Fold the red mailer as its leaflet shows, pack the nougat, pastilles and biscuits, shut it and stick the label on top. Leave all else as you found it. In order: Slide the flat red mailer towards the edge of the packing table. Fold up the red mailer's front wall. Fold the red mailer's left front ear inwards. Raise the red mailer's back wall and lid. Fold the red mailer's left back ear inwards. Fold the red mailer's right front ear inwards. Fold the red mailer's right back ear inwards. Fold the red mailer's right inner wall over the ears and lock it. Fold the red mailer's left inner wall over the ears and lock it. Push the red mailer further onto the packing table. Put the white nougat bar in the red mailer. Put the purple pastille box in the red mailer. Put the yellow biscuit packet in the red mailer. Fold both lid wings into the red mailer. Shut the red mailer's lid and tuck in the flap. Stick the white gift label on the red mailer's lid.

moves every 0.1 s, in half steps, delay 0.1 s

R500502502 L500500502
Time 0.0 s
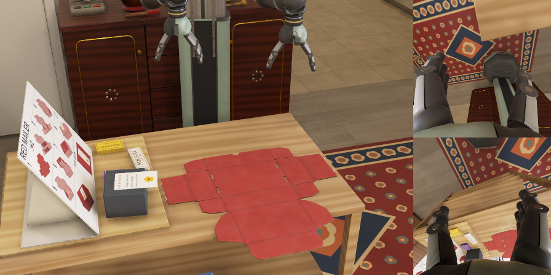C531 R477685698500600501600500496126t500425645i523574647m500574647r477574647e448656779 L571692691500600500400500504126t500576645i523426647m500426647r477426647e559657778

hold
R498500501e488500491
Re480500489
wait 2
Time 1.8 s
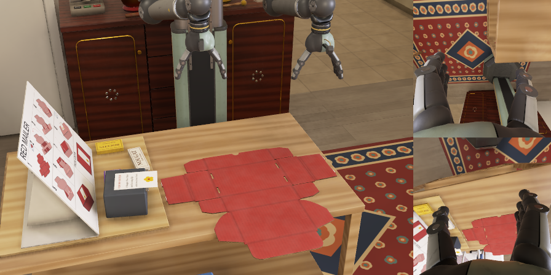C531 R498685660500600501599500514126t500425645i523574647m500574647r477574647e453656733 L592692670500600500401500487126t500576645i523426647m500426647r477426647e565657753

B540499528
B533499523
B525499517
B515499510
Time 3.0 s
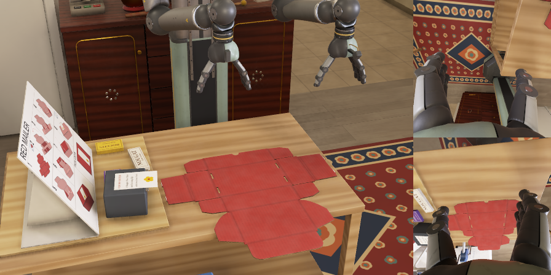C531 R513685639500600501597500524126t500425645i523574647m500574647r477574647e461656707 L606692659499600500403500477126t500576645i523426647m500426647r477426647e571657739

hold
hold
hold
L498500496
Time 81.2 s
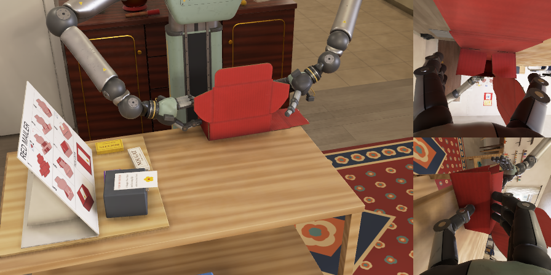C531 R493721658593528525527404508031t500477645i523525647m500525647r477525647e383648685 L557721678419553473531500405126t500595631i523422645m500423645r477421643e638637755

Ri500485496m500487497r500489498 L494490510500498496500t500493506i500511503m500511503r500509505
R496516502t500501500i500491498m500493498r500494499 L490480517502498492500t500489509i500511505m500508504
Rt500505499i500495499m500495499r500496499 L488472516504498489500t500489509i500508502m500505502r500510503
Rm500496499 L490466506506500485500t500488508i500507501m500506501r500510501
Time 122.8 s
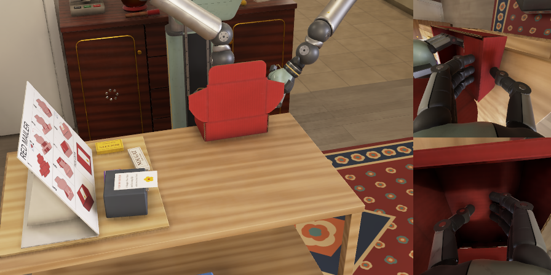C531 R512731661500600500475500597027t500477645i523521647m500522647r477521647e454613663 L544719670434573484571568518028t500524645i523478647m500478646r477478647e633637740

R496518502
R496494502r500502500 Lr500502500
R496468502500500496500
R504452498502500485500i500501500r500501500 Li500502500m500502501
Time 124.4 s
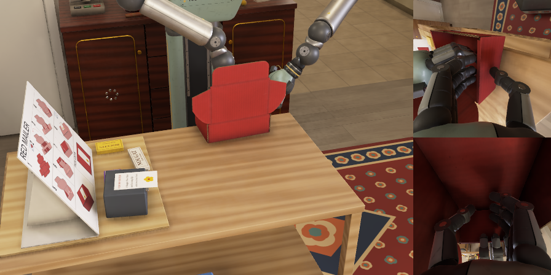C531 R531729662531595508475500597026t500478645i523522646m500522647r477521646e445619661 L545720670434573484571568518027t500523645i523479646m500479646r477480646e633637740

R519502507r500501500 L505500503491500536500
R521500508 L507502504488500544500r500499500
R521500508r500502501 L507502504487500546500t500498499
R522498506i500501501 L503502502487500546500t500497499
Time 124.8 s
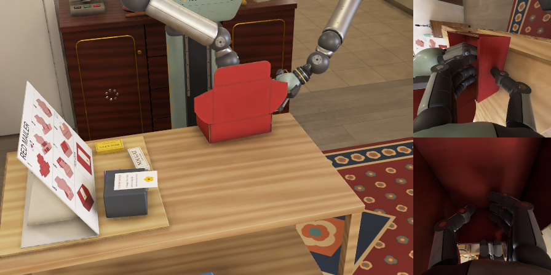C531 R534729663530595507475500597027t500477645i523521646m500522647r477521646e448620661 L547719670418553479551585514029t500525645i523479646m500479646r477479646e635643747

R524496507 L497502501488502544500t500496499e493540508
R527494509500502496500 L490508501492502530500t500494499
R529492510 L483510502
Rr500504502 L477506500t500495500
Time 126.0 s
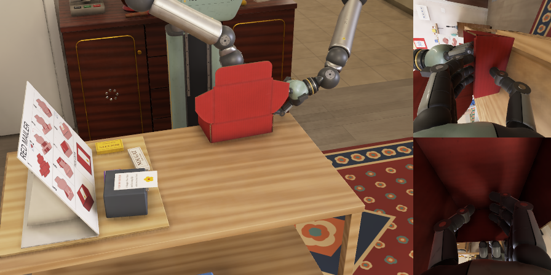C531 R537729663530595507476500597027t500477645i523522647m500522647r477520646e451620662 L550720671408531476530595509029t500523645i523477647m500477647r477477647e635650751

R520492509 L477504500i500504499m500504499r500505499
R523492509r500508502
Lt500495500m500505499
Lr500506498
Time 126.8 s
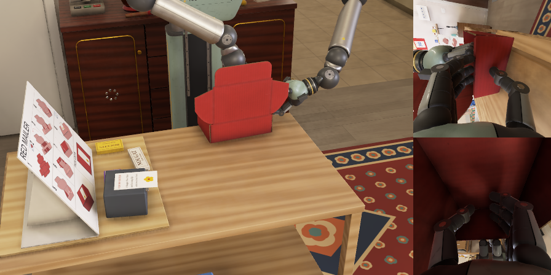C531 R539728663530595507476501597027t500477645i523522647m500522647r477522647e452620662 L549720671408531476530595508028t500523646i523478647m500477647r477477647e635650751

R514496508 L486516501498498503500m500506498r500507498
R514498508t500500499 L490522501500498504500t500496499
L493528500501496503500i500507498r500508497
R512500507 L496532500t500498500m500509498r500510497
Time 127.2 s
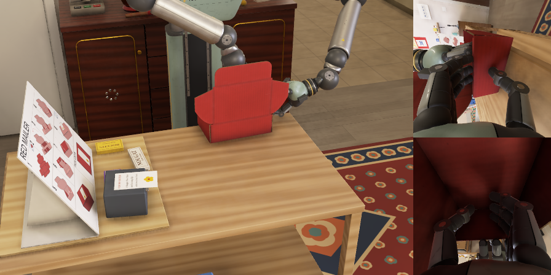C531 R539728663530595507476501597027t500477645i523522647m500522647r477521647e452620662 L550721671408529474528596508028t500520644i523475647m500475647r477475647e635651752

R513500505t500500501 L498536499502496501500t500500501i500510498
R513500505t500500501 L498534499503496499500t500502501i500512498m500513497r500514496
Lt500505502i500515497m500516496r500516496
R511500502502498497500 Lt500507502i500517496m500518495r500518495
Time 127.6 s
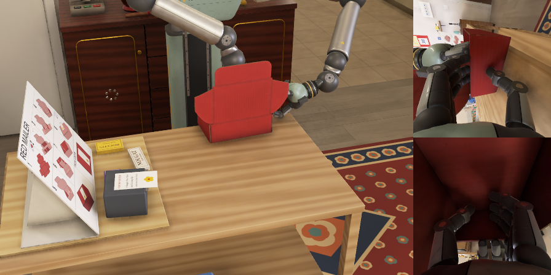C531 R539729664530595507476501597027t500477645i523522647m500522647r477521646e453621662 L550722671408527472526596507028t500516643i523471648m500471648r477471648e634653752

R508500498502494497500 Lt500508502i500518496m500519495r500520495
R504502493501494498500i500499500 Lt500509503i500520496m500520495r500521495
R501504491501494498500t500499500 L497530501t500509503i500521495m500521494r500522494
R492508491 L497534501t500509503i500522495m500522494r500522494
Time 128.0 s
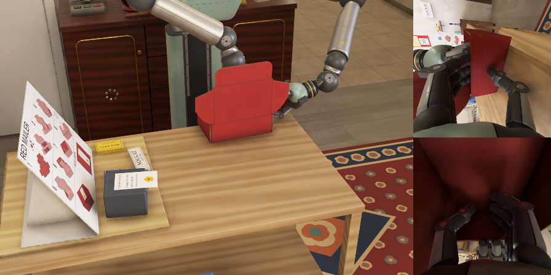C531 R539729663531595508472501596026t500478645i523523647m500522647r477522647e453621662 L550722671408527472526596507029t500519644i523472648m500472648r477472648e634653752

R485512489t500498500i500498499e491492499 L497538501t500509503i500522494m500523493r500523493
R485512489500498500500r500502500e497492501 L499540502t500510503i500523494m500524493r500524493
R487510490r500496499e496500500 L499544502i500524493m500525493r500525492
R484500488t500497500i500499501r500495499 Li500526492m500526492
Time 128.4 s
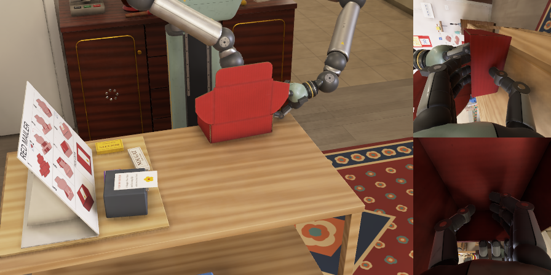C531 R538729663532594509470501595026t500478645i523521645m500522647r477527648e452620662 L550722670408526472526596506032t500523645i523472648m500472648r477473648e634654752

R479486488i500500501r500495499 Lt500508502i500527492m500527491r500527491
R479474488 L499540502i500528492m500528491r500528491
R479470488i500501500 L499534502i500529491m500529490r500529490
R481470489 L499530502t500506502i500529490m500529490
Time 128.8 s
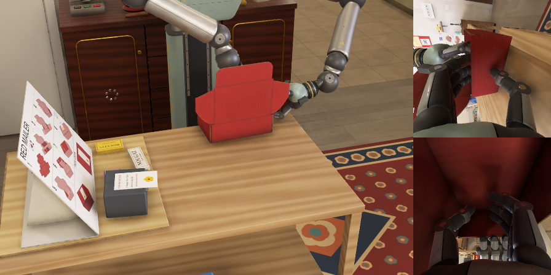C531 R534726661531595509470501596027t500477645i523521646m500522647r477522647e448618662 L550722670408526472526596506033t500525645i523473648m500474647r477474648e634653752

R481470489 L499528502i500529490m500528490r500528489
R486480492 L499530502t500502502m500527490r500527489
Lt500500501m500526490
Lt500498501
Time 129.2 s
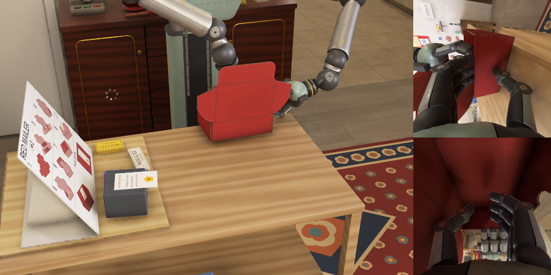C531 R531720660531595509471501596028t500476645i523521646m500522647r477522647e444615662 L550721670408527472526596506032t500529646i523479647m500480647r477480646e634652752

Lt500496500m500524490r500523490
R497500498502500501500 Lt500495499m500523490
R481480505497500512500t500500499 L499528502505496496500t500494499
R460454516492498525500 L498520503t500493499i500523491
R453446533491496532500t500501500e528420523 L500512504505494499500t500491499m500522491r500521491
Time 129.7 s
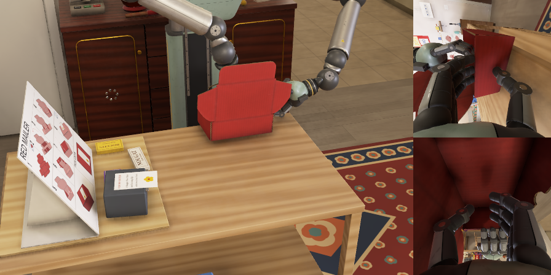C531 R530719660528596508471501596028t500476645i523522646m500522647r477522647e444612662 L550720670408528472527596507032t500530647i523480646m500480646r477481646e635652753

R455456546491498532500 L502504504505494499500t500489498i500520492m500520492
R459476562493498528500 L513490510506496490500t500487497i500517493m500517493r500516493
R467496573494500522500 L526472515508498479500t500487497i500512495m500512495r500512495
R477504556496500514500 L544456523514500464500t500490497i500505498m500505498r500505498
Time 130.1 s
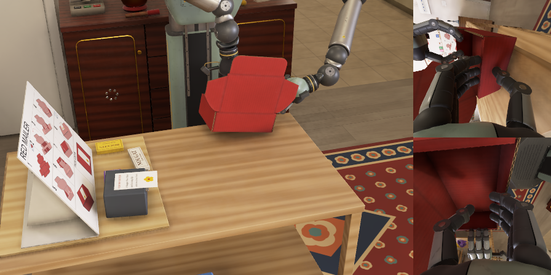C531 R520709669506600501469501595027t500476645i523521646m500522647r477522647e451599667 L552718671410531470530595510016t500526646i523492642m500492642r477492642e636649756

R489502526 L561442531518500450500t500499499i500491504m500490504r500488505
L569438536518500441500t500504501i500483507m500483507r500482507
L571440537521502440500i500483506m500483506r500484506e506430513
L548462525515502458500r500490503
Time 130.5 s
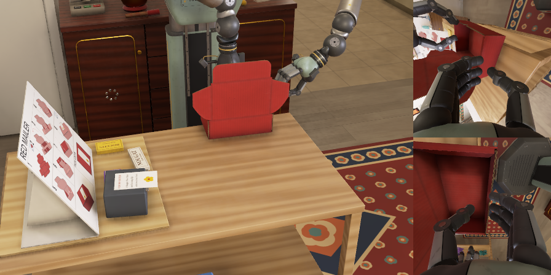C531 R517709676500600499469500595027t500477645i523521646m500522647r477522647e454597668 L565707677426562475559578520012t500519644i523490643m500490643r477488644e640635765

L518486508
hold
L499502502501500498500t500501500
R499502502 Li500499500m500499500
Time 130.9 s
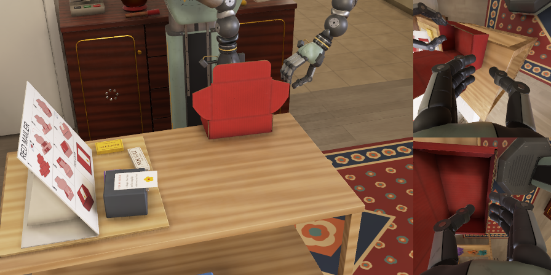C531 R517709676500600500468500595027t500477645i523521646m500522647r477522647e454597668 L572702680439576480572565525025t500522645i523480647m500479646r477479646e640629765

hold
hold
L497500501
R495504501
hold
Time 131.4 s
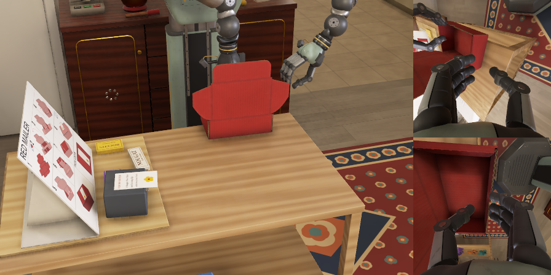C531 R517709676500600500468500595027t500477645i523521646m500522647r477522647e454597668 L572702681439577480573564525027t500523645i523479647m500479646r477479646e640629765

hold
hold
R508506518500514500500
R516514532500528500500
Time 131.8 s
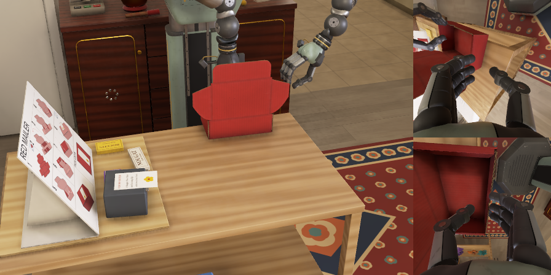C531 R517709676500600500468500595027t500477645i523521646m500522647r477522647e454597668 L571702681439577480573564525027t500523645i523479647m500479646r477479646e640629765

R513536526500520500500
R504558509500508500500e524532495
R497566501
R497558501
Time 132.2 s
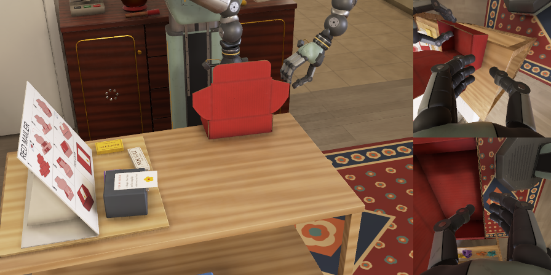C531 R520717681500600500482500598027t500477645i523521646m500522647r477522647e459603667 L572702681439577480573564525027t500523645i523479647m500479646r477479646e640629765

R497536501 L496500502
hold
hold
Rt500502500i500499500m500498500r500498500
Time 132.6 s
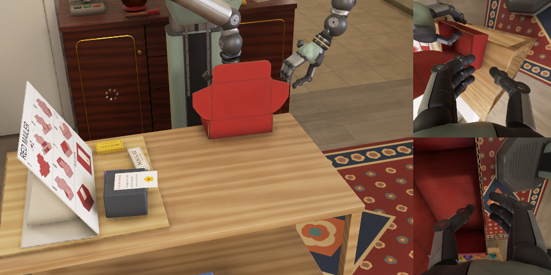C531 R520725680500600500482500598027t500477645i523521646m500522647r477522647e461608666 L571702681439577480573564525027t500523645i523479647m500479646r477479646e640629765

Rt500505500i500496500m500495500r500495500
Rr500495500
Rt500505500i500496500m500495500r500495500
Rt500505500i500496500m500495500r500495500
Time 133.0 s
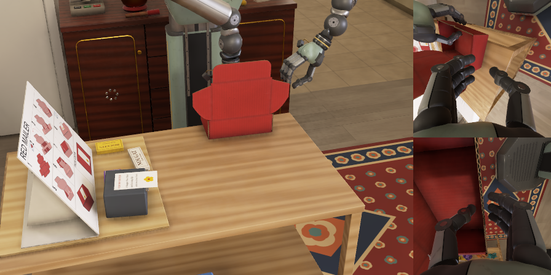C531 R520724681500600500482500598020t500480645i523519646m500518647r477518647e461608666 L571702681439577480573564525027t500523645i523479647m500479646r477479646e640629765

Rt500505500i500496500m500495500r500495500
Rt500505500i500496500m500495500r500495500
Rt500505500i500496500m500495500r500495500
Rt500505500i500496500m500495500r500495500
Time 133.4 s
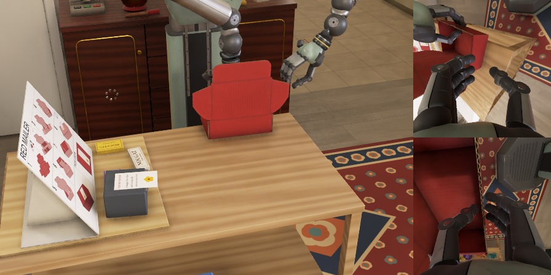C531 R520724681500600500482500598010t500485645i523514646m500513647r477512647e461608666 L571702681439577480573564525027t500523645i523479647m500479646r477479646e640629765

Rt500505500i500496500m500495500r500494500
Rt500505500i500496500m500494500r500494500
Rt500501500i500496500r500499499
Rt500499500i500496500m500500499r500500499
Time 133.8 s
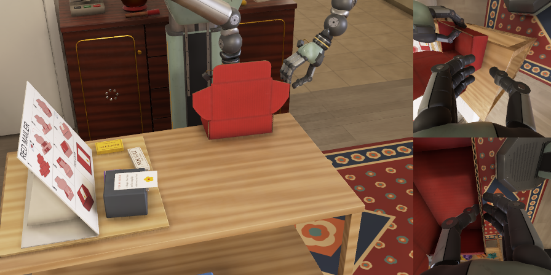C531 R520724681500600500482500598000t500490645i523510646m500508647r477508647e461608666 L571702681439577480573564525027t500523645i523479647m500479646r477479646e640629765

Ri500496500m500500499
Rt500506498i500500499m500496499r500496499
Rt500510496i500498499m500493498r500493498
Rt500513494i500497498m500492497r500492497
Rt500512495i500496498
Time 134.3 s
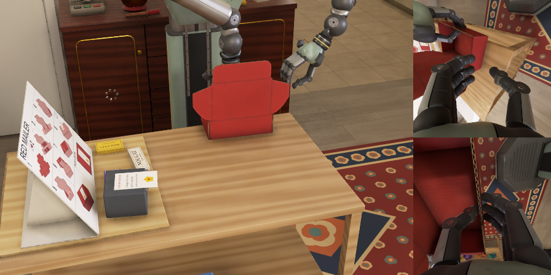C531 R520724681500600500482500598000t500490645i523507646m500507647r477507647e461608666 L571702681439577480573564525027t500523645i523479647m500479646r477479646e640629765

R499502497
R503500474500498500500r500494498
R510500450500494500500
R514500436498494499500
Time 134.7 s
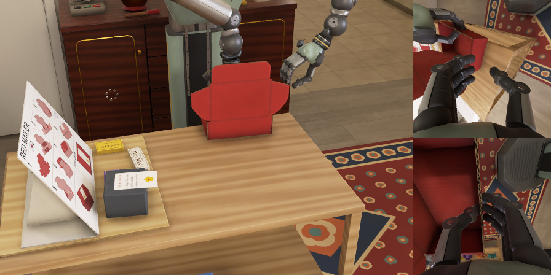C531 R520724678500600500481500598000t500491645i523508646m500506647r477506646e461608666 L571702681439577480573564525027t500523645i523479647m500479646r477479646e640629765

R513502438498494499500
R513500438500496500500
R512500444500496500500t500508497i500497499m500494498r500496499
R506500466t500503499i500499500m500498500r500499500
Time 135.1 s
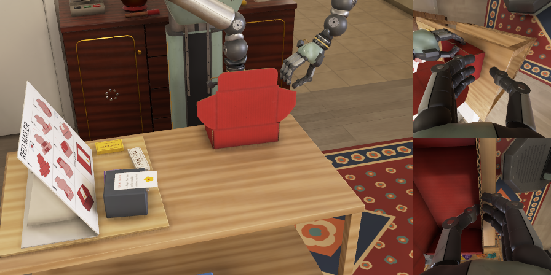C531 R524724665500600500477500597000t500491645i523508646m500506647r477506647e462609666 L571702681439577480573564525027t500523645i523479647m500479646r477479646e640629765

R500500488t500499500i500501500m500501500r500501500
hold
Rm500501499r500501499
Rt500499500i500501500
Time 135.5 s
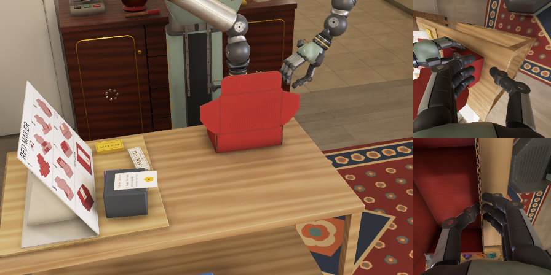C531 R525724660500600500476500597001t500489646i523509646m500508647r477507647e463610666 L571702681439577480573564525027t500523645i523479647m500479646r477479646e640629765

Rt500497500i500503500m500503500r500503500
Rt500493499i500507500m500508500r500508500
Rt500491499i500510500m500510500r500511500
Rt500490499i500511500m500511499r500511500
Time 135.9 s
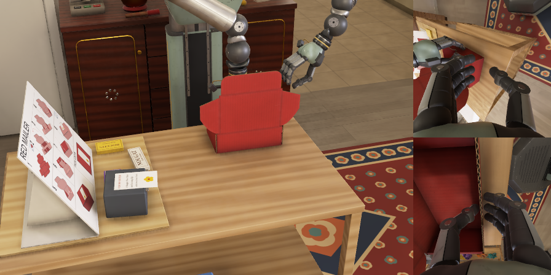C531 R525724660500600500476500597010t500485645i523513646m500513647r477512647e463610666 L571702681439577480573564525027t500523645i523479647m500479646r477479646e640629765

Rt500493500i500507500m500507500
Rm500504500
hold
hold
R497496501
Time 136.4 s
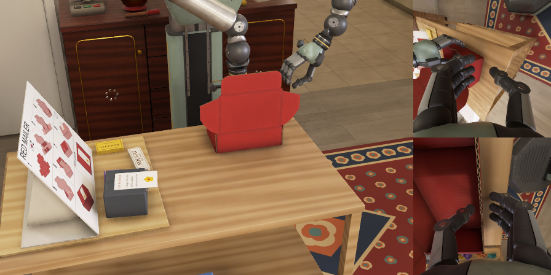C531 R525724660500600500476500597026t500477645i523522646m500521647r477521647e463610666 L571702681439577480573564525027t500523645i523479647m500479646r477479646e640629765

R497474501e499474506
R498448503
R498434503
R498438503
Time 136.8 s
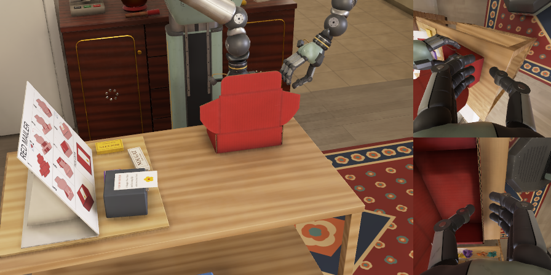C531 R525717660500600500476500597027t500477645i523522646m500521647r477521647e462605667 L571702681439577480573564525027t500523645i523479647m500479646r477479646e640629765

R499462502
hold
hold
hold
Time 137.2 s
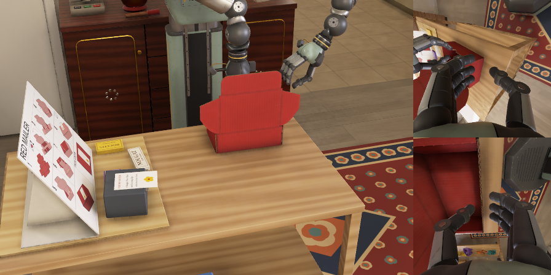C531 R525710660500600500476500597027t500477645i523522646m500521647r477521647e460600668 L571702681439577480573564525027t500523645i523479647m500479646r477479646e640629765

R464476482500508500500t500498500i500502500m500502500r500502500
R431452460500522500500t500495500i500505500m500506500r500506500
R405462440499542497500t500492500i500508500m500509500r500509500e414476496
R393488433501560498500t500489500i500510500m500510500r500511500
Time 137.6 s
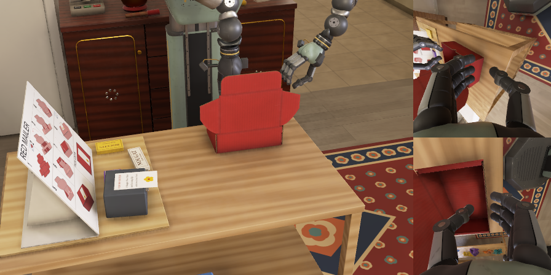C531 R516703654500600500488500599033t500474645i523525646m500525647r477525647e452596668 L572702681439577480572564525027t500523645i523479647m500479646r477479646e640629765

R391500429500568500500t500488500i500511500m500511500r500511500
R391502429500570500500t500488500i500511500m500511500r500511500
R392502430500570500500t500492500r500507500
R388502430500570500500e431512506
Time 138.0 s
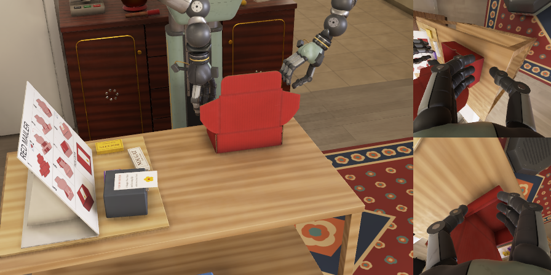C531 R492703638501600500538500593058t500462645i523537646m500537647r477537647e432598667 L571702681439577480573564525027t500523645i523479647m500479646r477479646e640629765

R388504430500568500500e442512508
R391506429500568500500e448518507
R391510432500564500500e456524504
R392510430500560500500e460534502
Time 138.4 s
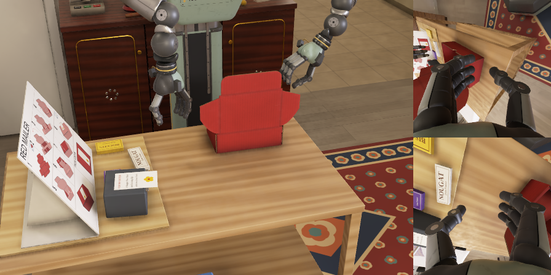C531 R468704622500600500579500561063t500459645i523540646m500540647r477539647e417602668 L571702681439577480573564525027t500523645i523479647m500479646r477479646e641629765

R391510432500546500500e469532501
R398508436500528500500e484522500
R434506462499514502500
R481502489
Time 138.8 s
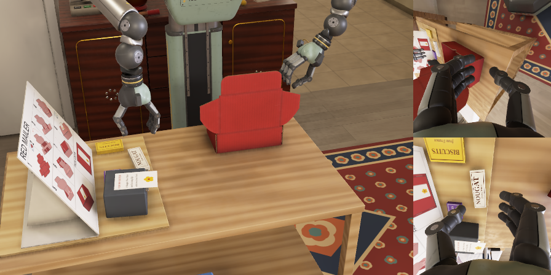C531 R446705608501600500594499535063t500459645i523540646m500540647r477539647e409608669 L571702681439577480573564525027t500523645i523479647m500479646r477479646e641629765

hold
hold
hold
R499502502
